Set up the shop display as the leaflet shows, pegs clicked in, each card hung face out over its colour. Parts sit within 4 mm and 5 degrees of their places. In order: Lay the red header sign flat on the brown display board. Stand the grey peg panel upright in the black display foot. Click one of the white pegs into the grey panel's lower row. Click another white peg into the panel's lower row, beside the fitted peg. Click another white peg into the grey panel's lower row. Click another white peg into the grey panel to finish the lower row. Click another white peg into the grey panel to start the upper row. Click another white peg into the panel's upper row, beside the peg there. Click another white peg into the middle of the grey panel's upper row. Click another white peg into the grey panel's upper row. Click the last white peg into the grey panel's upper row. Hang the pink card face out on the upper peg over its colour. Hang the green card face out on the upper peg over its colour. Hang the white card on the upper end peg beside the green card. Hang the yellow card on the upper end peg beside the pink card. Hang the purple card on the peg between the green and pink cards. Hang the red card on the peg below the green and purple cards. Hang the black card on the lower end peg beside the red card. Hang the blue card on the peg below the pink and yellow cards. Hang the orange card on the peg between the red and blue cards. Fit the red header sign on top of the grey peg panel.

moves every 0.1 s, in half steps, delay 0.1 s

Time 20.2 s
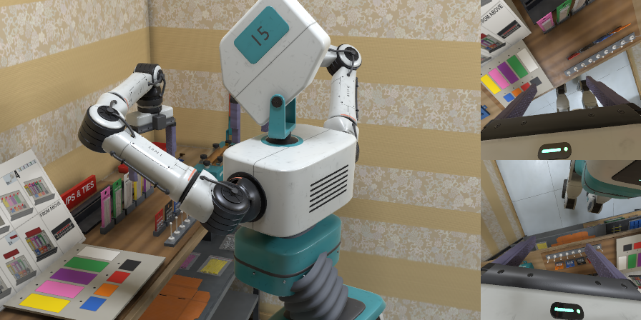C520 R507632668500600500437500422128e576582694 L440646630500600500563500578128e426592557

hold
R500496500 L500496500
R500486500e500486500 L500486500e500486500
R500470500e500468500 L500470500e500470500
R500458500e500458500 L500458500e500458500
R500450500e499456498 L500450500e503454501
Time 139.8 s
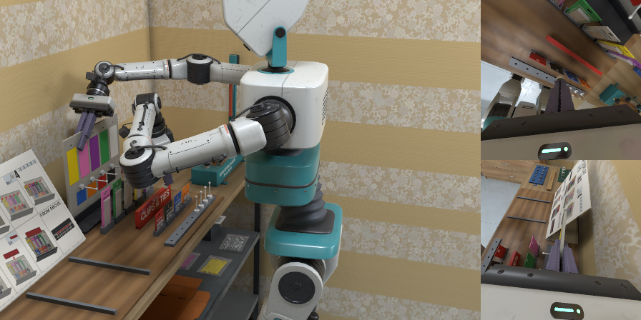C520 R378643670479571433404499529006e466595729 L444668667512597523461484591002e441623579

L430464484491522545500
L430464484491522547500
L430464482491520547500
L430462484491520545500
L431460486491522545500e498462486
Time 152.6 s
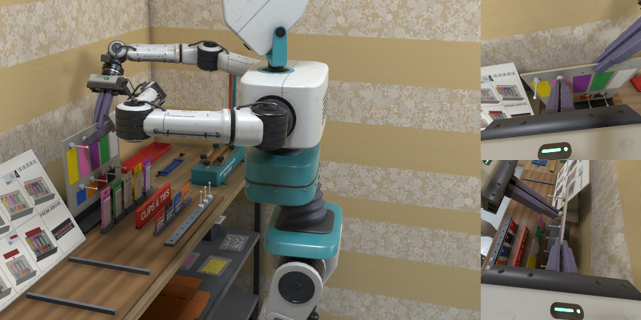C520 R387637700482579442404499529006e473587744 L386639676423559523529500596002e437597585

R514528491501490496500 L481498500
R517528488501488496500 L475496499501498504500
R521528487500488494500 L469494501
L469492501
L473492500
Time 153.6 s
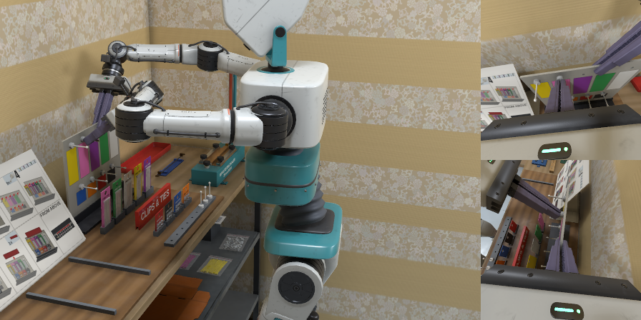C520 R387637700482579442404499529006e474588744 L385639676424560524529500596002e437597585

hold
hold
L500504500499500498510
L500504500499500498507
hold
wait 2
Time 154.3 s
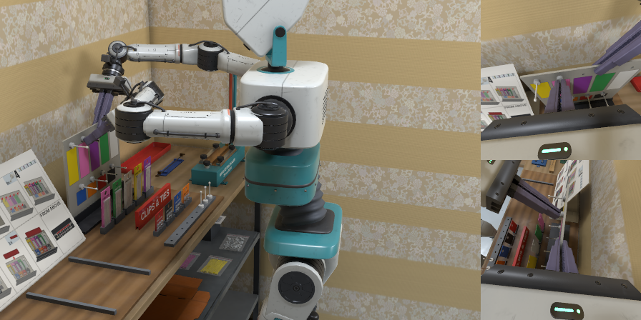C520 R387637700482579442404500529006e474587744 L385639676424560524529500596009e437597585

hold
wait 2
L506494498e501490502
L525480494e501482497
L546468488499498498500e502476493
L562462485501496496500e503470489
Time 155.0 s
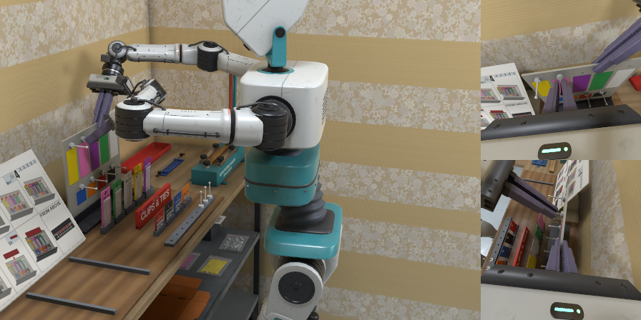C520 R387637700482579442404500529006e474588744 L388637675424560524529500596009e438595584

L570482489504492484500
L571520499505486467500
L567550508507480456500
L564562512509478453500
L563564514508478451500
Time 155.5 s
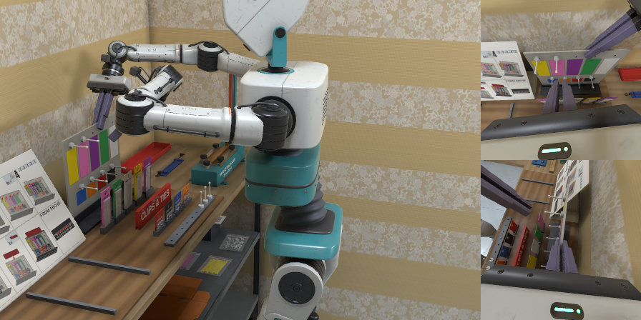C520 R387637700482579442404500529006e474588744 L406637673436574519518491598009e438594587

L563562514508478451500
L563562514509478453500
L563562514509478453500e502538512
L563560514509478453500
L564558516509480453500
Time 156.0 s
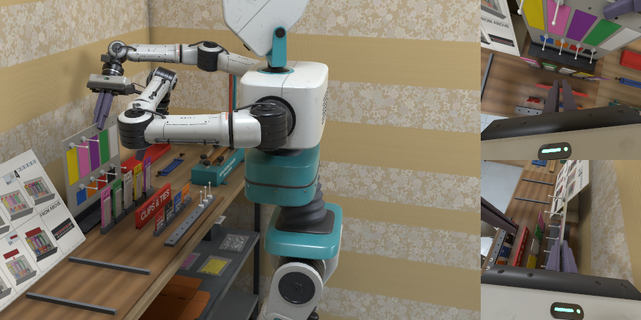C520 R387637700482579442404500529006e474588744 L424654677470594516491480598009e438604592

L564556516509480453500
L564554516509478453500
L564554518509478453500
L564554518509480453500
L564552518509480453500
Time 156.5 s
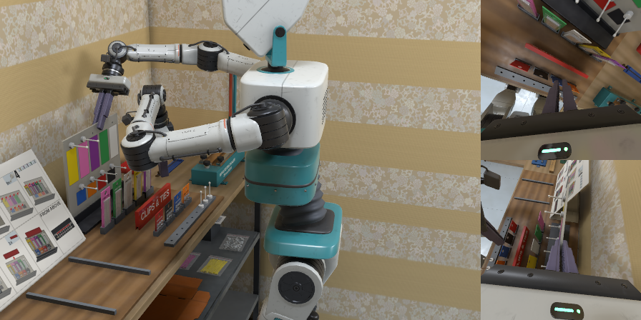C520 R387637700482579442404500529006e474588744 L443669681509597522463483591009e440619593

L562552518509478453500
L560552519509478455500
L561556521509482460500
L556558525506486471500e526552496
L546560528504492484500e521538508
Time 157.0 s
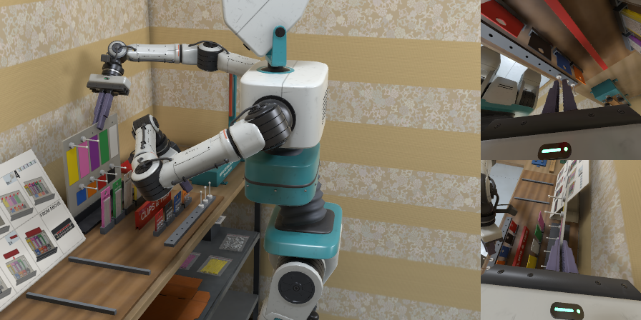C520 R387637700482579442404500529006e474588744 L460683686543584534441497581009e447637590

L533556525
L523546520
L512530513500500500500
L504514505
hold
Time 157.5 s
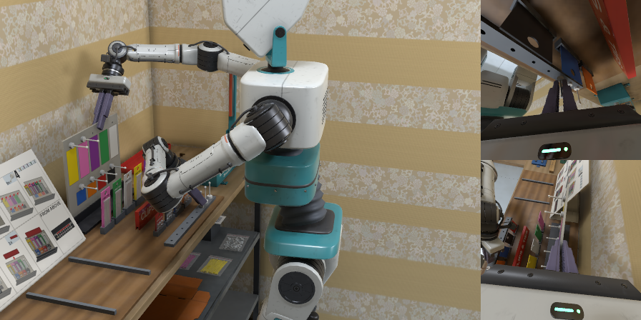C520 R387637700482579442404500529006e474588744 L469695692547580537438500579009e451644593

hold
L500506500500500500491
hold
hold
hold
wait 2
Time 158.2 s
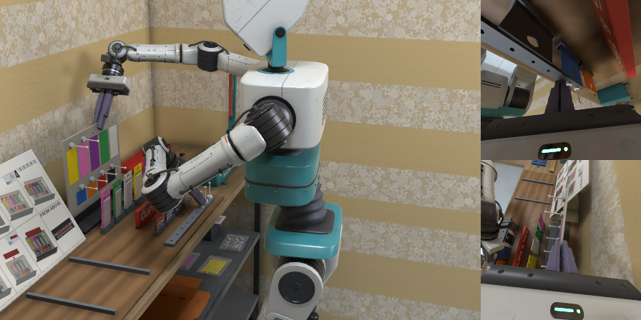C520 R387637700482579442404500529006e474588744 L469695692547580538438500579002e451645593

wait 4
L498496501
L498476501
L496446501
L494420500499502503500
L480416498497506511500
L463430495494514527500
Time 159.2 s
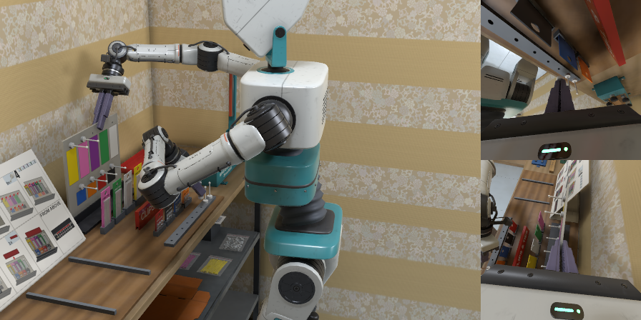C520 R387637700482579442404500529006e474588744 L469685692547580537439499579002e449640593

L446446494493518538500
L438460494492520542500
L435468493491522545500
L433468493491522545500e483432520
L433466493491520545500
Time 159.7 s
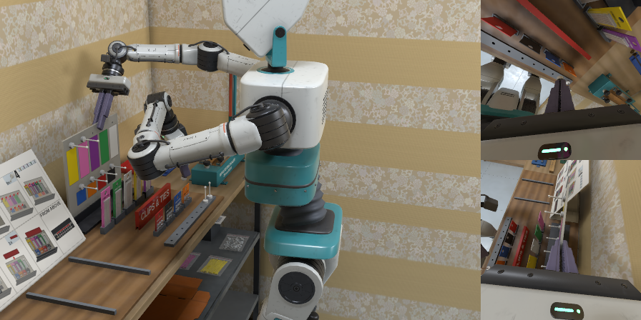C520 R387637700482579442404500529006e474588744 L455670690521594526455486588002e442624599

L433466493491520547500
L433464493491520547500
L433462493491520545500
L434462495491522545500
L434462495491522545500
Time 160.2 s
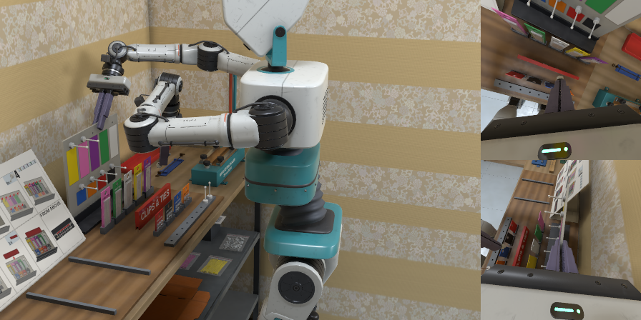C520 R387637700482579442404500529006e474588744 L438660688483597517481480596002e439608603

L434460497493520544500
L434460497493520544500
L434460497491520545500e498458488
L434458497491520545500
L433458500491520545500
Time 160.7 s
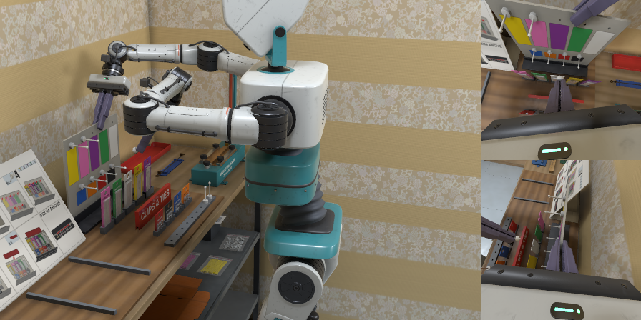C520 R387637700482579442404500529006e474588744 L420649686447583517509486599002e439597602

L429458501493520544500
L423466507495518537500
L421482514495512525500e500490492
L426494517498506513500e501496502
L444502515
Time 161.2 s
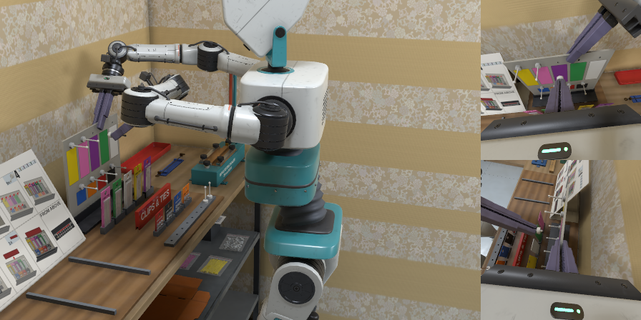C520 R387637700482579442404500529006e474588744 L401639687424562522528499596002e439591599

L466506511
L485504505500500500500
hold
hold
L490502503
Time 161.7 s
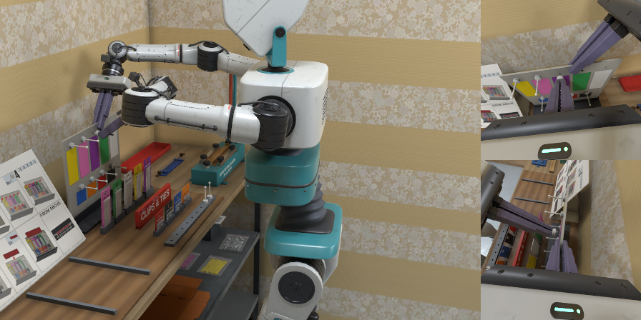C520 R387637700482579442404500529006e474588744 L393639690423560523529500596002e439592599

L485502505
R501526502 L485502507500502500500
L489502505
R503526501 L490506503
R502526499501498497500 L492510500
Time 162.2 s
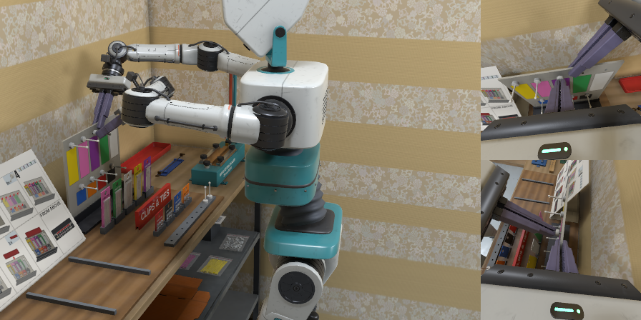C520 R387637700482579442404500529006e474588744 L391639690423560524530500596002e439592600

L492512500
L492512500
R506526498501496497500 L492506500500498500500
R509526495501494497500 L487502500
R512528492501490496500 L479500500501498502500
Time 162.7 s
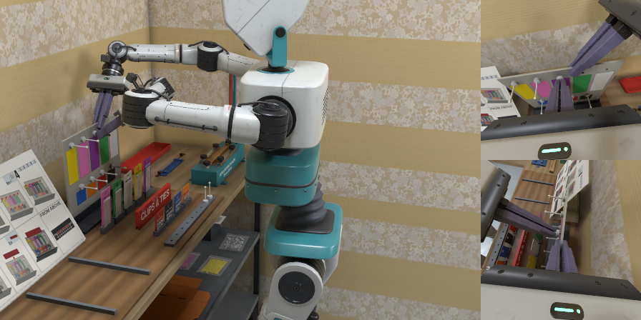C520 R387637700482579442404500529006e473588744 L390639691423559524529500596002e439593600

R517528488501488496500 L473498500
R521528487 L468494499501498504500
R519528488500488494500 L470492499
L468494499
R517528488 L473496500
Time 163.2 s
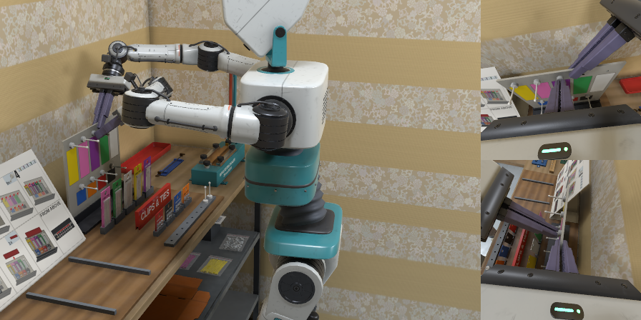C520 R387637700482579441404499529006e474588744 L389639691423560524530500596002e439593600

R511526495503494495500 L485500500501498504500
R504526501503498497500 L498502501500500500500e501496502
R501524502503500497500 L500504500e501494502
hold
L500504500
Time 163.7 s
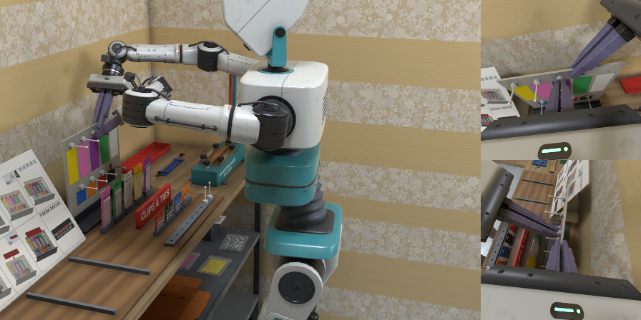C520 R387637700482579441404500529006e474588744 L389639691423560524529500596002e439592600

hold
L500504500499500498510
L500504500499500498507
hold
hold
hold
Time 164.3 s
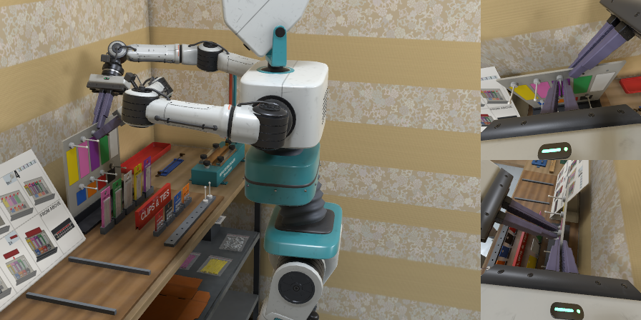C520 R387637700482579441404500529006e473588744 L389639691423560524530500596012e439592600

hold
L500500500
L515488495
L535474491
L556464485501498496500
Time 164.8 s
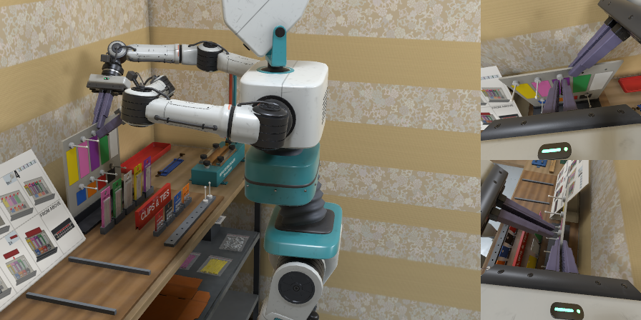C520 R387637700482579441404500529006e473588744 L392637690423560524530500596009e439592599

L568468483501494489500
L570502491503488476500e504490511
L569538500507482462500e503508522
L564556505507478454500
L561562506508478451500
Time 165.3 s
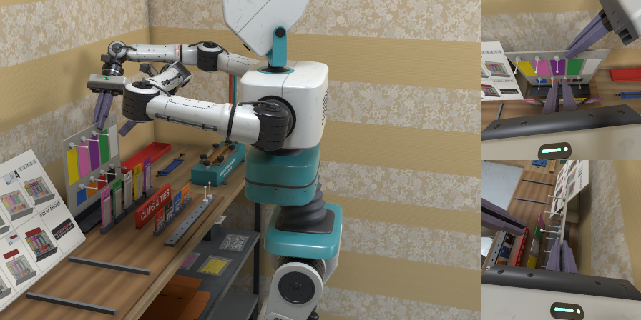C520 R387637700482579441404500529006e473588744 L411637687435574519518491598009e439589600

L561564508508478451500
L561564508509478453500
L561562508509478453500
L561560508509480453500
L562558510509480453500e502546499
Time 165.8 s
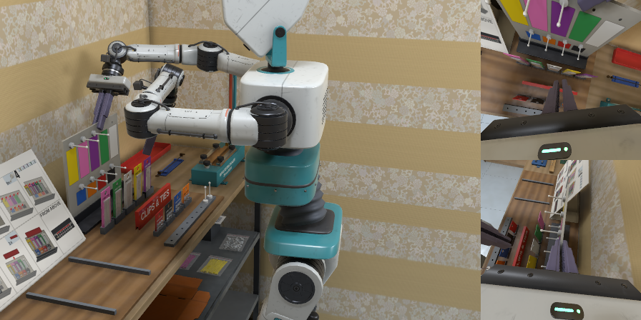C520 R387637700482579441404500529006e473588744 L428654689470594516491480598009e439601605

L562556510509478453500e503548497
L562556512509478453500e505552496
L562556512509478453500
L562554512509478453500
L562552510509480453500
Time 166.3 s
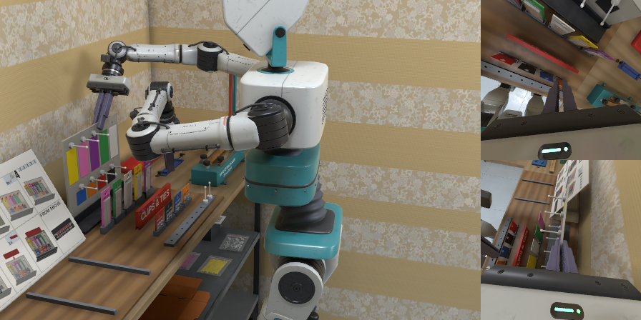C520 R387637700482579441404500529006e473588744 L446669692509597522463483591009e441615604

L560550513511480453500
L560550513509478453500
L562554517508480458500
L558558520508484464500
L549560523505490475500
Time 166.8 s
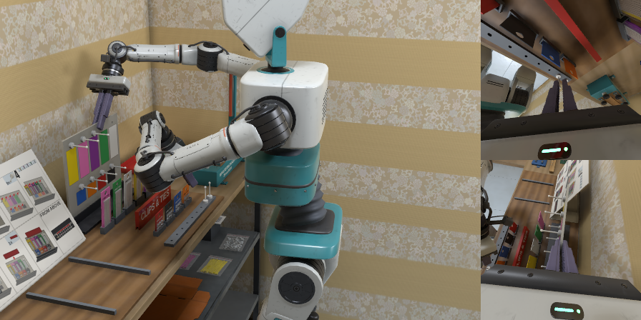C520 R387637700482579441404500529006e473588744 L463683696542584534441496581009e446634600

L539560526501494489500
L528552523
L517538516
L509520508
L501508504
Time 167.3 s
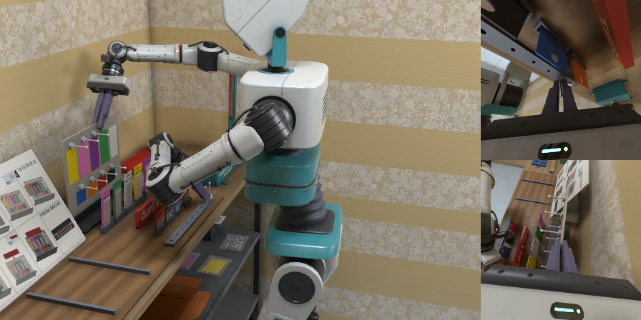C520 R387637700482579441404500529006e473588744 L472695701547580537438500579009e452644602

hold
hold
L500506500500500500491
hold
hold
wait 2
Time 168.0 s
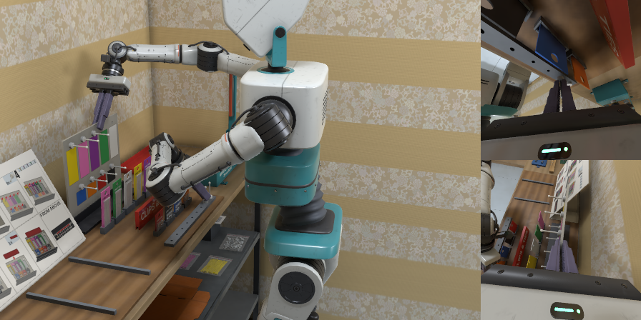C520 R387637700482579441404500529006e473588744 L472695701547580537438500578003e453644602

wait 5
L498496501
L498476501
L496444501e483474499
L494420502501502502500e477462501
L479416500504502511500e474456498
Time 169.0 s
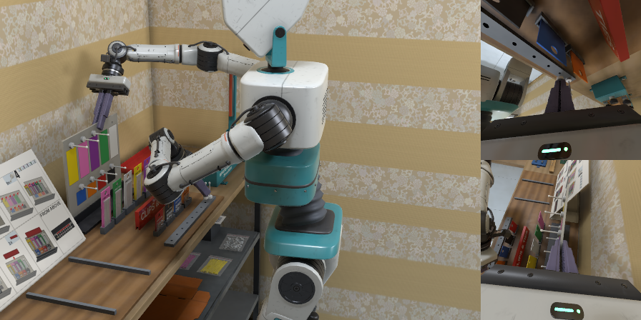C520 R387637700482579441404500529006e473588744 L472690701547580537438500578002e451642602

L456428501509502529500
L439444498510502541500
L430454498512500545500
L427460500512500546500
L425462502513502548500
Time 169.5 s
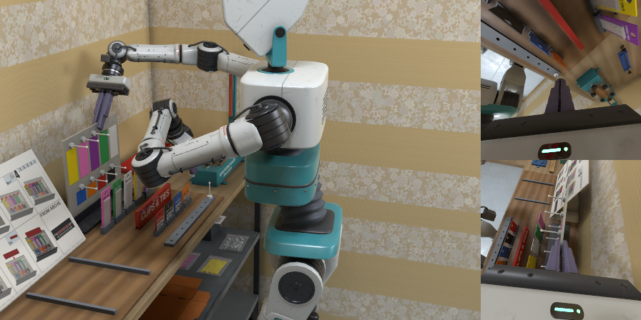C520 R387637700482579441404500529006e473588744 L460671701524587543442477578002e444630599

L425462502513502548500
L427460500515502548500
L427458500515500548500e489472472
L427458500513500548500
L427458502513502548500
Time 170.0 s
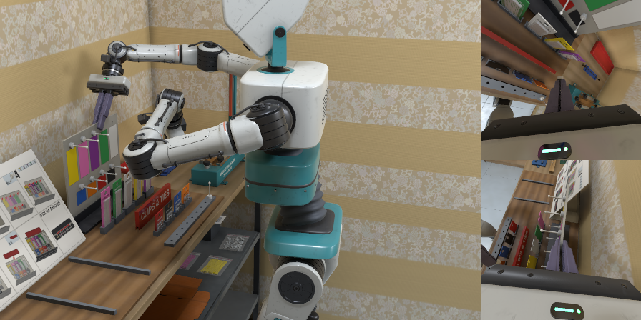C520 R387637700482579441404500529006e473588744 L441660701484582555462444573002e440621592

L427456500513502548500
L429456499513500548500
L429454501515500548500e499498471
L429454501513502548500e501498475
L425452502512502546500e502502479
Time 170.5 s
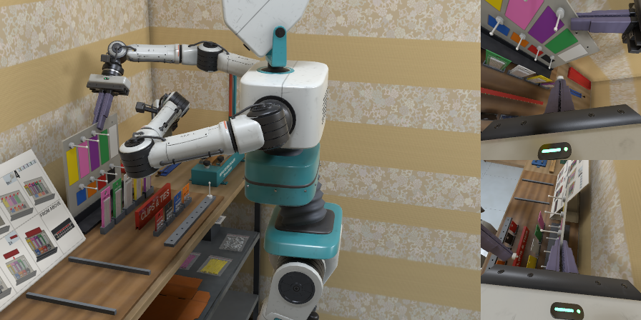C520 R387637700482579441404500529006e473588744 L422647701452560564494425565002e440619585

L421462508512500538500e502506487
L417480517508500525500e502506499
L427494520504500513500e500502508
L445500519502500506500e498496515
L467502514
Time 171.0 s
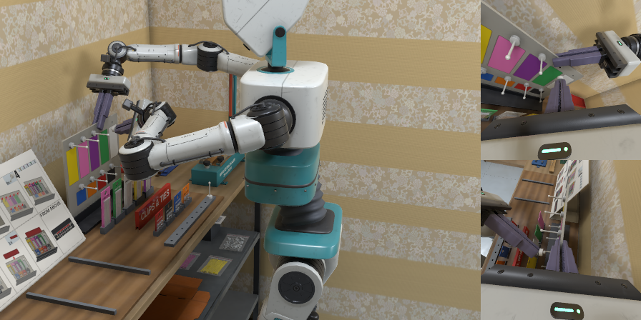C520 R387637700482579441404500529006e473588744 L401638704438537569518421559002e440619582

L485502507
hold
hold
L490504503
L484502503
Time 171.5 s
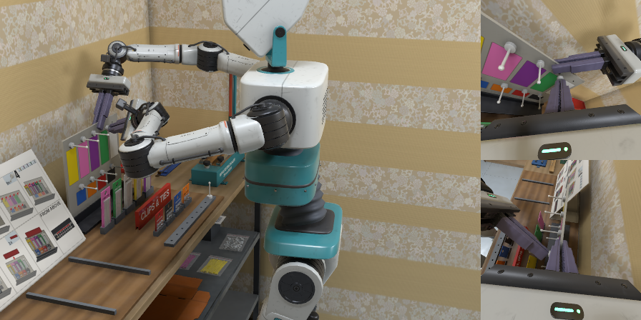C520 R387637700482579441404500529006e473588744 L397638705437537569518421559002e440619584

L484502503
R503526501 L486502502
L491504505
L494506506500498500500
L494508508
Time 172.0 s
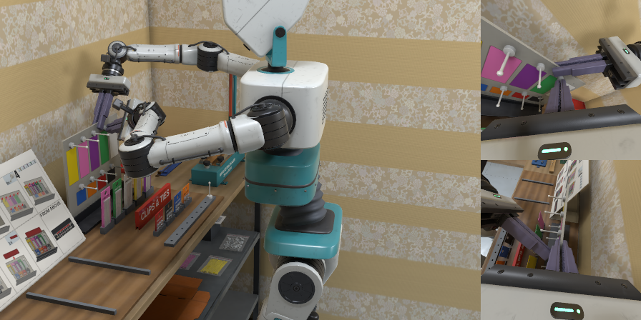C520 R387637700482579441404500529006e473588744 L395638706438537569518421559002e440619584

L494508508
R504526499 L491504505
R508526498503500495500 L485502500500498500500
R511528495502500493500 L477500501
R516528491 L470500499499496503500
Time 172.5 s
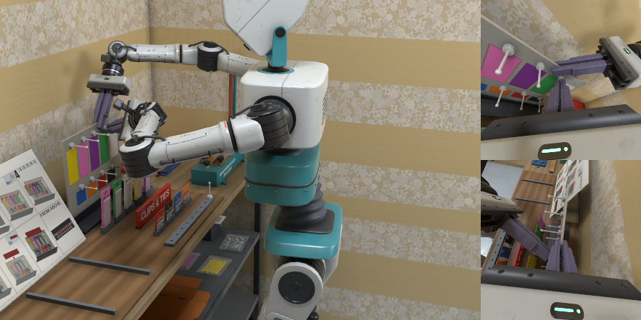C520 R387637700482579441404500529006e474588744 L395639706437537568518421559002e440619585

R518528490501500491500 L464498499
L465498494
L465498496501494504500
R514528491 L468498497
R510526497503498495500 L481502500500496500500
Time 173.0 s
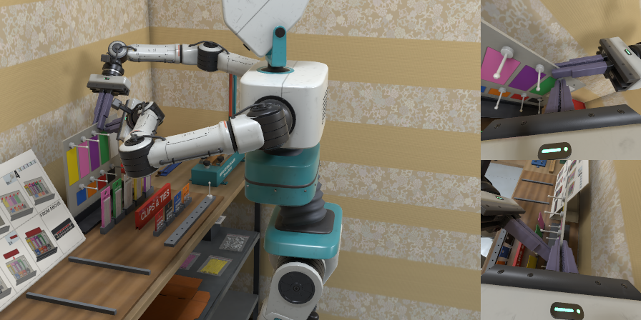C520 R387637700482579442405500530006e474588745 L394639707437537569518421559002e440619585

R501526502503498497500 L496504501500498500500e499496503
R501526502504498499500 L498504501500498500500
hold
hold
R499526503 L498504501
